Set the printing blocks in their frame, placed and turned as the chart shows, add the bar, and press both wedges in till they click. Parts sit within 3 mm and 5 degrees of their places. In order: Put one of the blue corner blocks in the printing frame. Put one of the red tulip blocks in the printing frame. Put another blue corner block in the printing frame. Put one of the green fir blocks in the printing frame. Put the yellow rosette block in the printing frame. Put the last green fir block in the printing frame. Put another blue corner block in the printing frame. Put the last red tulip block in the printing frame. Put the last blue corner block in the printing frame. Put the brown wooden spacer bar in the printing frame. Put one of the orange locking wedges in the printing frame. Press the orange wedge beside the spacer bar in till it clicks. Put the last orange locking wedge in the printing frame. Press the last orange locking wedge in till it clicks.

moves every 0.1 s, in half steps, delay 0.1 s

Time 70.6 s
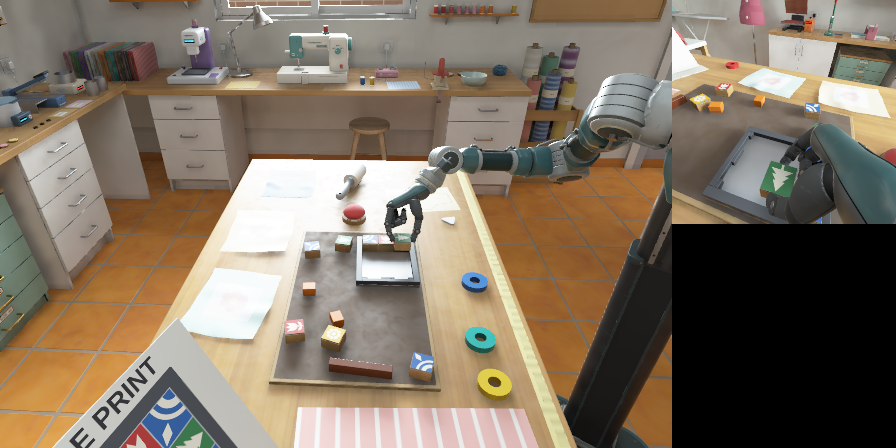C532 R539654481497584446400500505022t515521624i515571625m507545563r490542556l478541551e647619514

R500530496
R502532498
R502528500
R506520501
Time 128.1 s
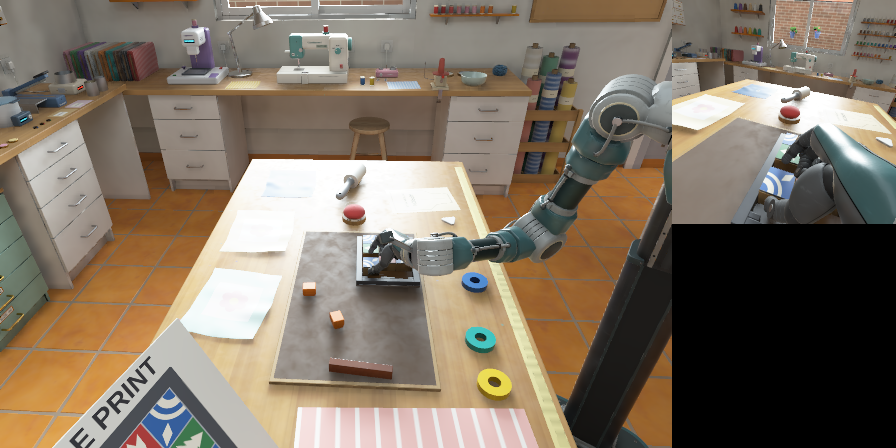C532 R520661468447580526505472596029t515516624i515577625m507543574r490540565l478540557e617645469

R504498518
R503498510l501500501
hold
R502500502
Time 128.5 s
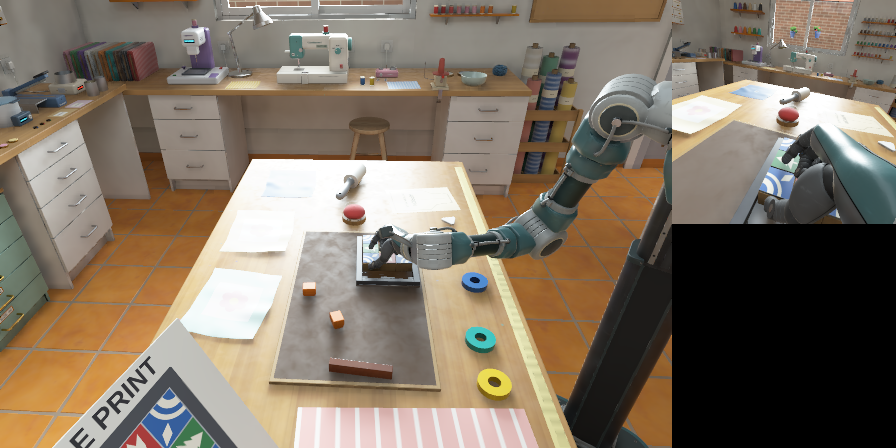C532 R521660472447580526505472596029t515516624i515577625m507543574r490541566l478540559e618645471

Rl500499501
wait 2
R502498498
R503496492t500501500e492498501
R502488484
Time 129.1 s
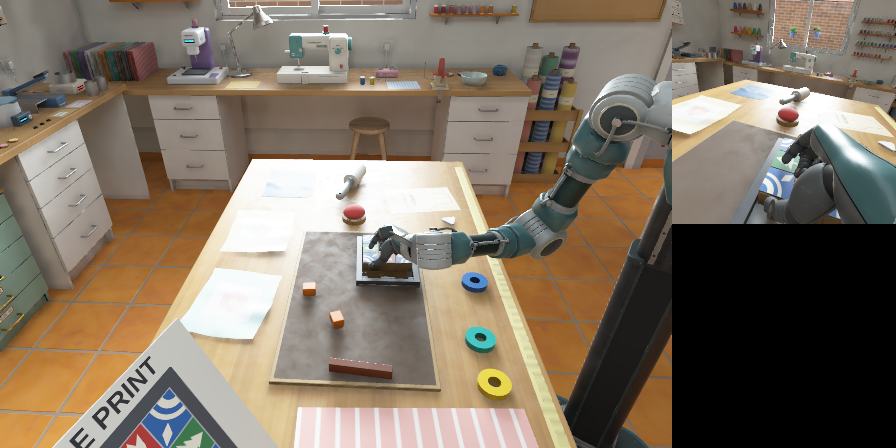C532 R521660472447580526505472596029t515516624i515577625m507543574r490540566l478539560e618645471

R501478474498502500500t500503500i501497500
R499470452496502498500t500502500e482508446
R496466428494504499500t500507499i501493499m500500499r500500499l501501498e477510420
R494468412492504499500t500504500i500496500m500500501r500499500l501500500
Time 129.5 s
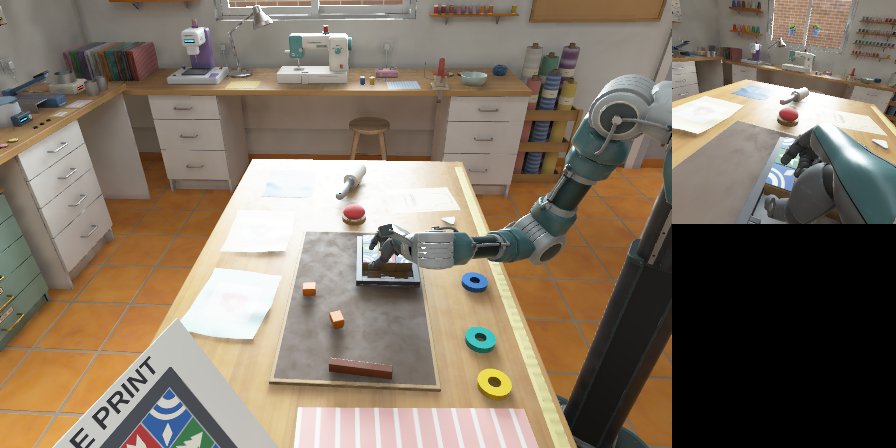C532 R520656465448581525506474596026t515518624i515574625m507543574r490540566l478539560e616646466

R493472404490504497500t500504500i500496500
R495482400490506497500t500503501i500497501r500500501l500500501
R495490398490506497500t500503500i500496500
R495496398488504499500t500501500i500499500e470484425
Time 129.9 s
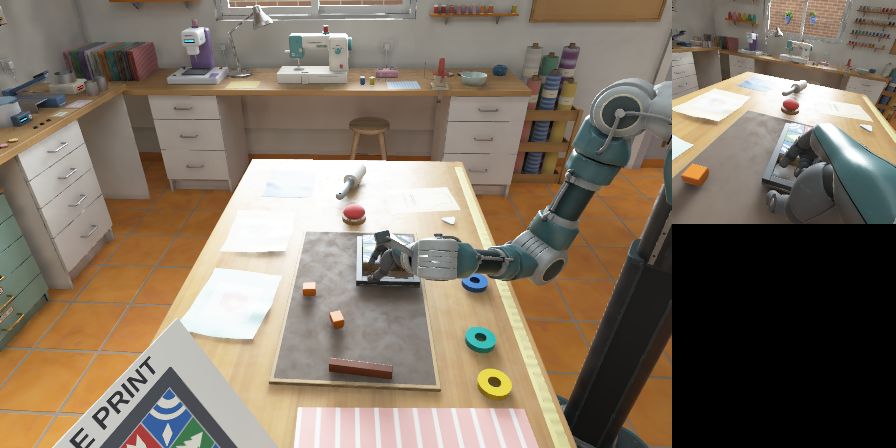C532 R519651444450584522510481598018t515524625i516570626m507543575r490540566l479539560e609646449

R495496400488504499500t500505499i500495499m500501499r500500499l500500499e472482429
R495498400488504497500t499502500i499499500m500501500r500500499l500500499e476478424
R495498398488504497500t500503499i500496499m500500499e477472422
R495504398488504499500t500508498i501492498m500500498r500500498l500500498
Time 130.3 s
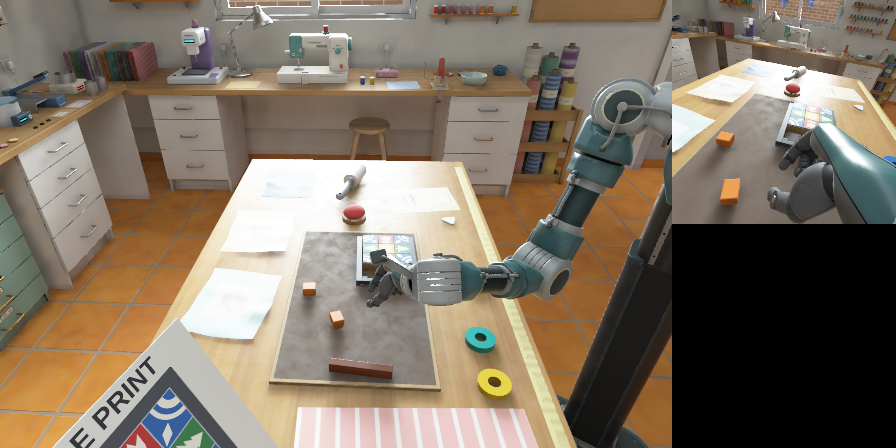C532 R517651422452586516513489599013t515527624i515566625m507544574r490540566l479539559e604642433

R497508400490504499500t500499500i500501500m499500500r500500501l500500501
R497514402490504499500r500500501
R496518408490504499500m500500502
R498516430490504499500t500498501
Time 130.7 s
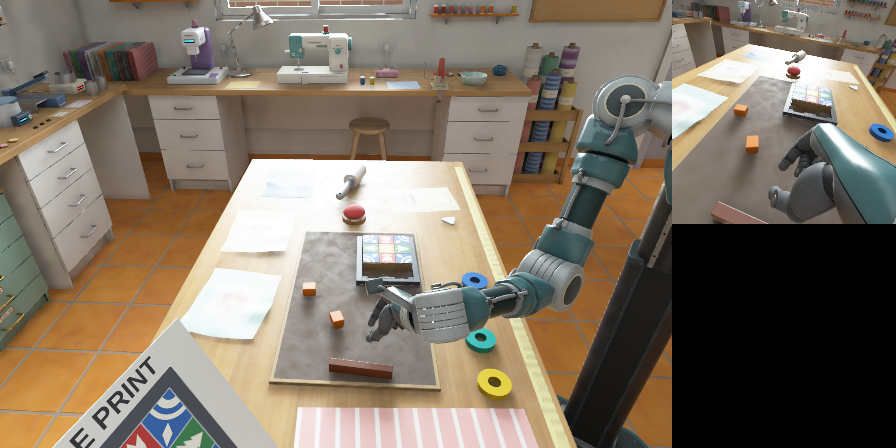C532 R516653403453587512516495599011t515528624i516565625m506544574r490540566l478539559e601635417

R499510456
R502504480
R503500494
hold
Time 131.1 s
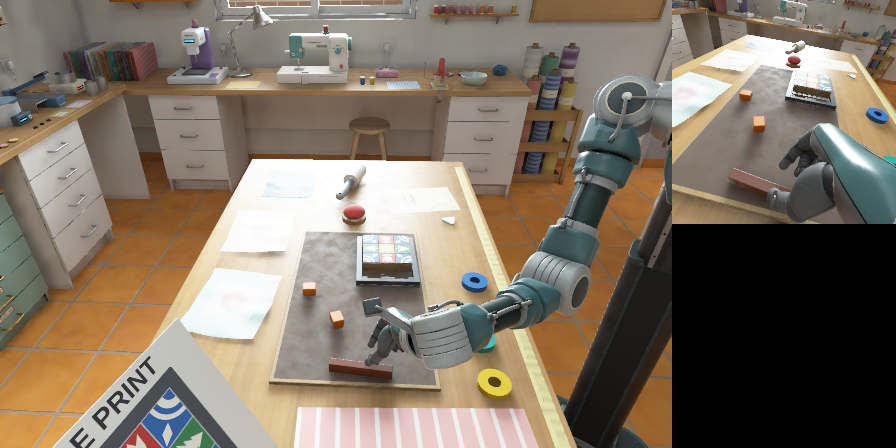C532 R515656392454588510518499598014t515526625i515567625m507544575r490540566l478539560e599630409

hold
R498504500498500500500
R492512501
R484524502
R482530502498500498500
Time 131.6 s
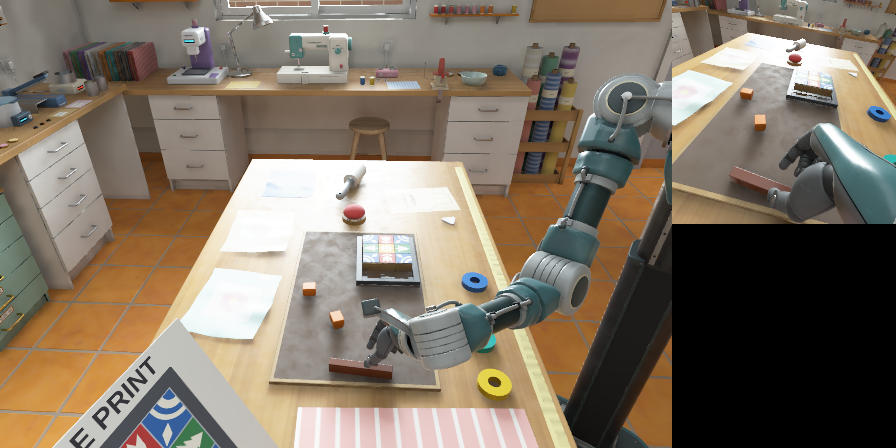C532 R514657392454588509518500598014t515526625i515567625m507544575r490540566l478539560e599630409

R486530504
R492526503t500504500i500498500
R498520502t500506500i500496500
R500512500t500506500
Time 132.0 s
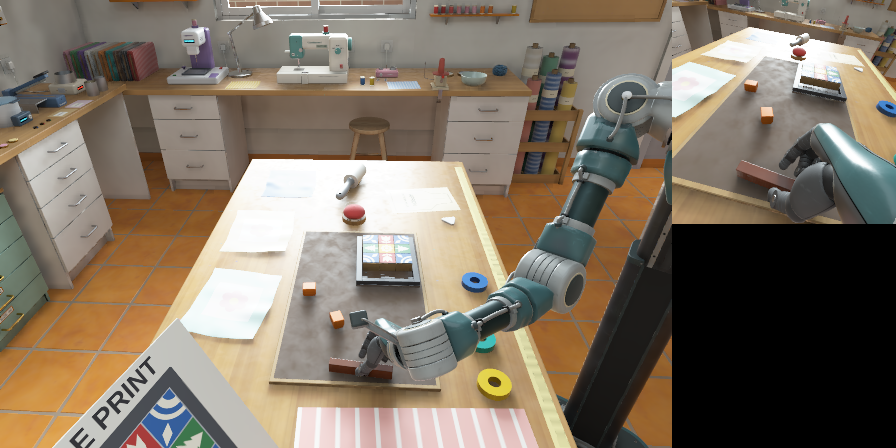C532 R511663392454589508518500598014t515527625i515567625m507544575r490540566l478539560e597629410

Rt500505500i500496500
Rt500505500i500496500
Rt500505500i500496500
Rt500502499i500498499
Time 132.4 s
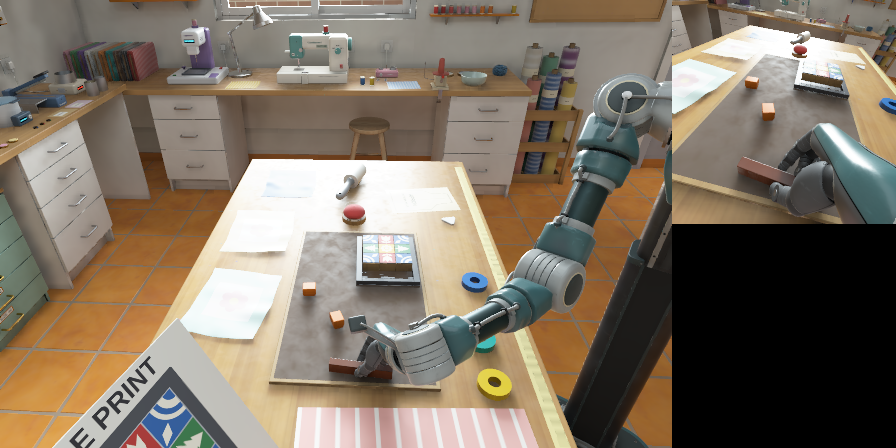C532 R510665392454589508518500598005t515533625i515563625m507544575r490540566l478539560e596629410

Rt501507497i501493498m500500498r500500498l501500498
R504490502t501512495i502488496m500500497r500500497l501500497
R504476502t501514495i502487496
R505460508m500500497r500500497l501500497
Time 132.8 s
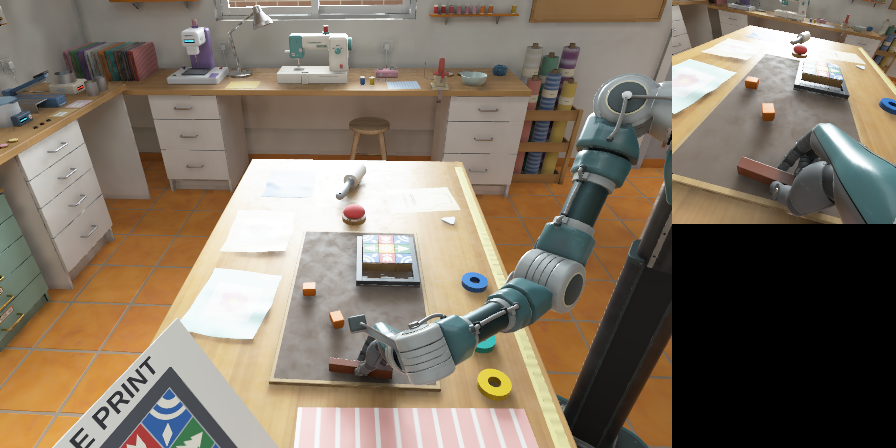C532 R510665392454589508518500598003t515534624i515561625m507544574r490540565l479539559e596629410

R508450519i502487496m500500497r500500497
R515450545500498502500m500500497l500500498
R522456568500496502500m500500497r500500497l500500498
R528464587500494500500e519540562
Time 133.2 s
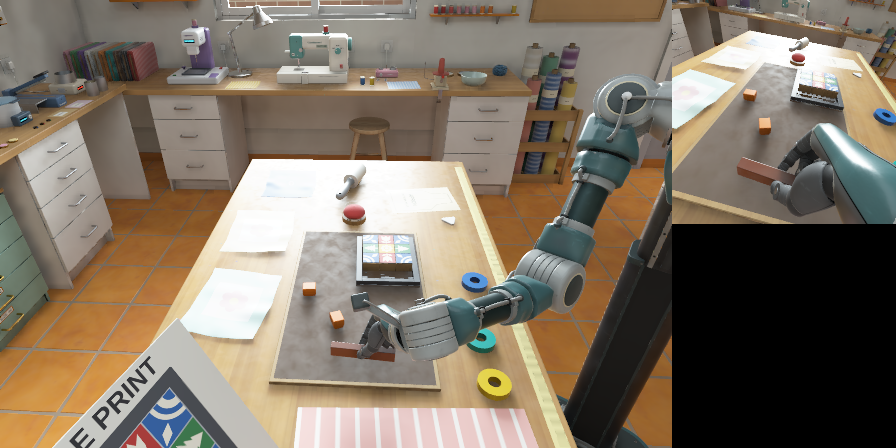C532 R512656397454588507517501599002t515535624i515561625m507544570r490540561l479539555e598631412

R531474597m500500497r500500497l500501498e520540570
R533486601502496500500
R534494603502496500500m500500497r500501498l500501498
R534498603502494500500
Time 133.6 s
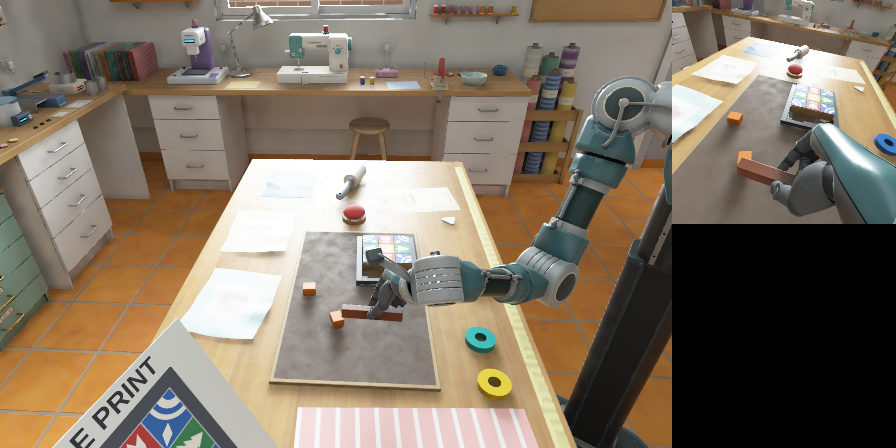C532 R518650416454589505513501599002t515535624i515561625m507544566r491540558l479540553e603640426

R532498605500494500500m500500497l500501499
R532502603500496500500m500501498r499501499l500501499e537522578
R532506603500496502500e539518578
R531512601502496500500e544514574
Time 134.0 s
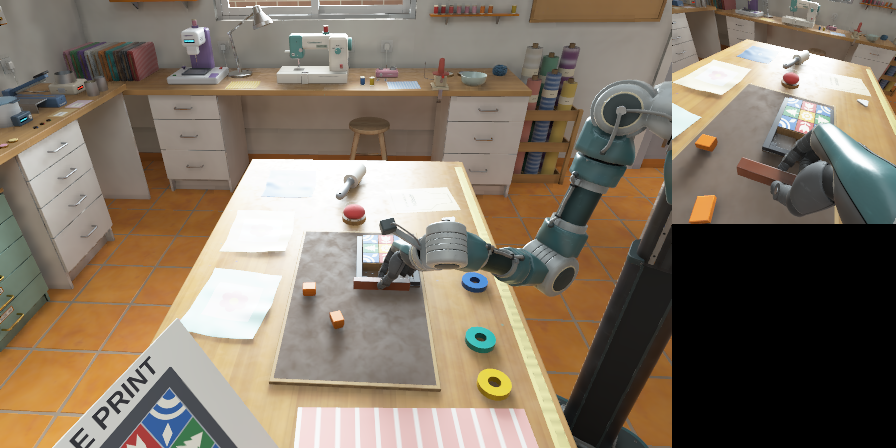C532 R524650438454589503509501600003t515535624i515561625m507544563r490541557l478541552e611646442

R530516593502496500500r500502499e548510567
R524514572
R517510548500498500500
R509504523
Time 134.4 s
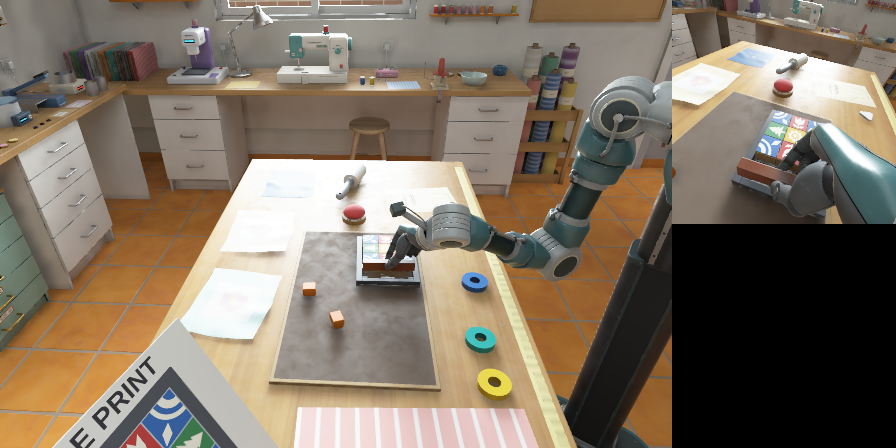C532 R529653457454589503506500600003t515535624i515561625m507545563r490543556l478541551e621648455

hold
hold
hold
hold
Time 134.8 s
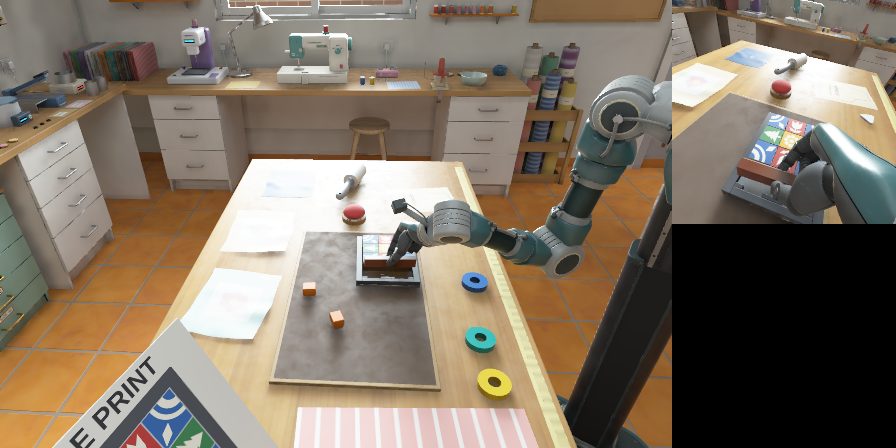C532 R530654460454589502506501600003t515535624i515561625m507545563r490543556l478541551e622648457

R502504500504502496500
R500512498509502491500
R498520496511504489500
R498524498511504489500
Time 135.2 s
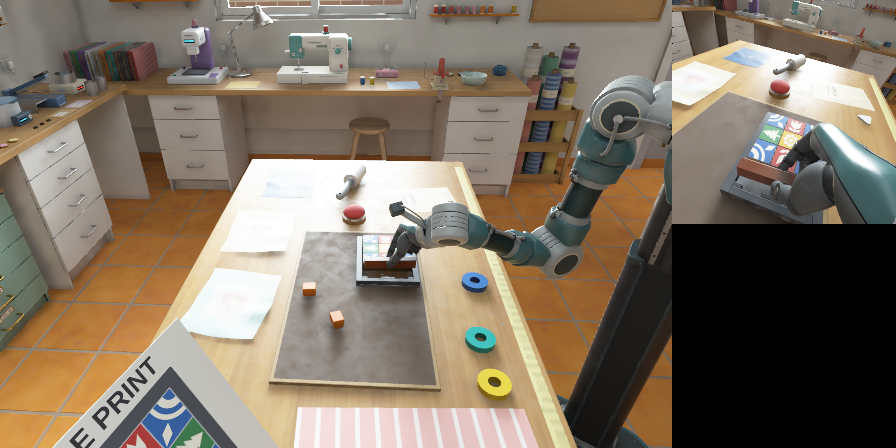C532 R530655460456590504506499600003t515535624i515561625m507545563r490543556l478541551e621648457

R498522498507504491500
R498518498504502498500
R500514498501500506500
R504512500499498510500
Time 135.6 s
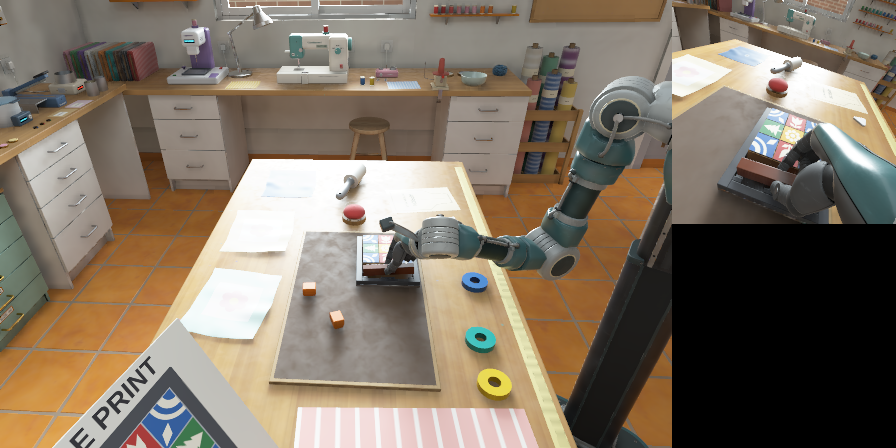C532 R529660460462592511509492599003t515535624i515561625m507545563r490543556l478541551e619648455

R506508499499498512500
R506506497501498510500t502509498i502490497
R504502498501500506500t500503499i500497499
Rt500499500i500501500
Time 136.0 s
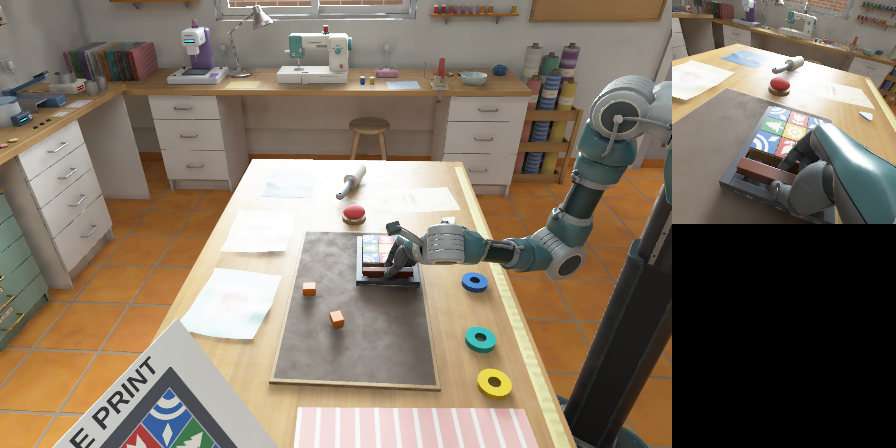C532 R529662460455589511508492599003t515535624i515561625m507545563r490543556l478541551e623648456

Rt499498500
Rt499497500i500501500
Rt499496500i500501499
hold
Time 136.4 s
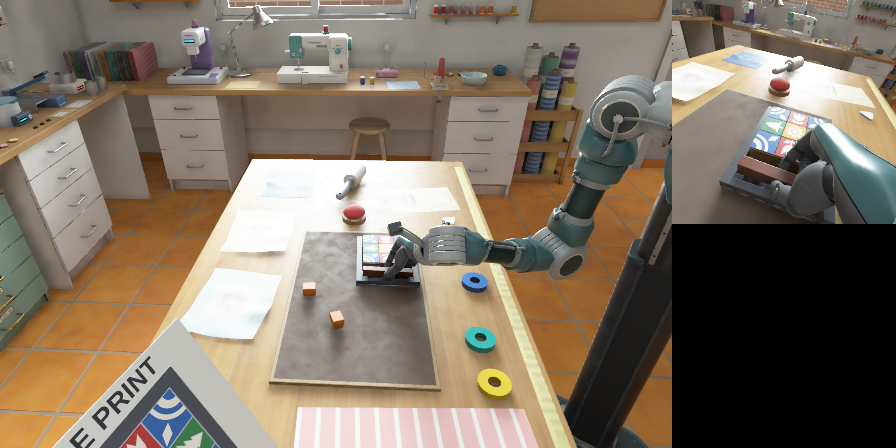C532 R529662460455588511508492599005t516535624i515564626m507545563r490543556l478541551e623648456

Rt499496501
Rt499496501
R504498498502500500500t499495501
R504494498506500499500
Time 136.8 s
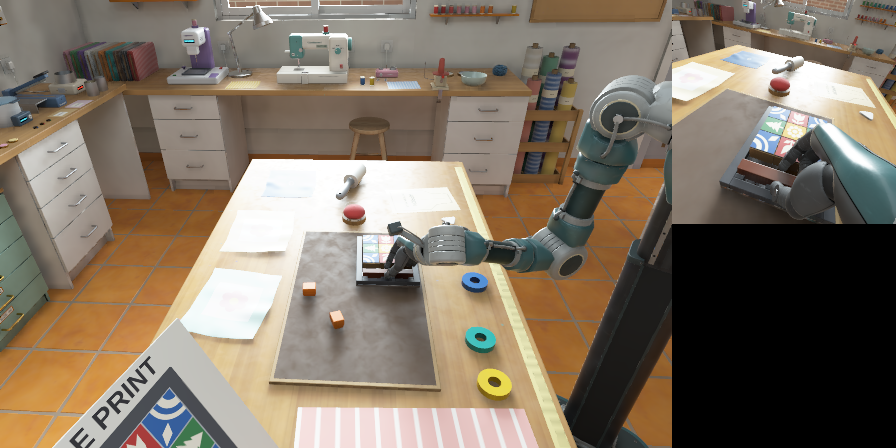C532 R529662460455588511508492599006t516534623i515565625m507545563r490543556l478541551e623648456

R502492496514500500500t499495501i500499501e489498509
R501490494524500499500m500500501
R501492494530500499500t500499500i500500501m500501503r500499502l501498503
R501492494532500498500m500498507r500498506l500498505
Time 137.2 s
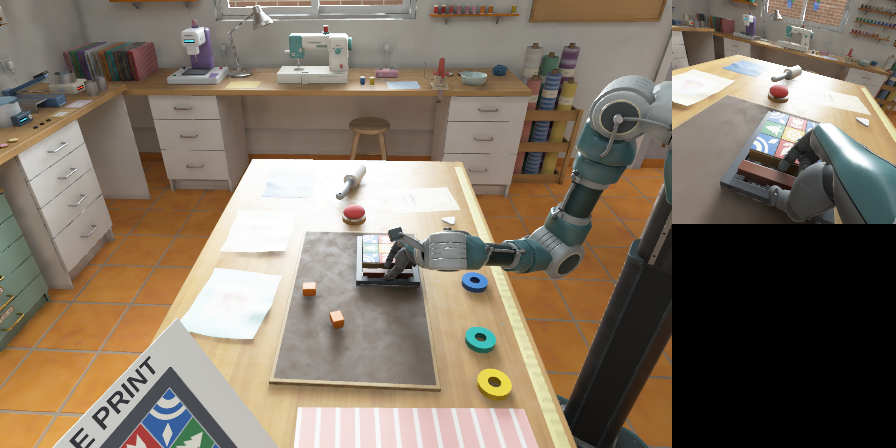C532 R529661459455588517508485599011t515529624i515565625m507545563r490543556l478541551e622648457

R502494498530500497500m500499504r500498504l500499504
R504496504524500497500m499499507r500497504l500500502
R506500513514500498500m499500505r500498503l501500502
R506502521506500499500m499500505r500499503
